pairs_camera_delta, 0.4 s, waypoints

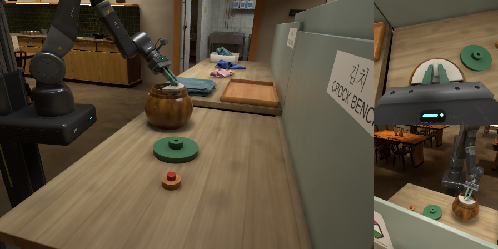R -53 -185 1045, 65 76 1, -39 34 -86, 13. Camera 435, 4 -92 -39

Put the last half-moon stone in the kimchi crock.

position x=-1 y=+26 z=+11 rotation rx=+0.2 ry=+0.4 rz=+0.0 grip=-13
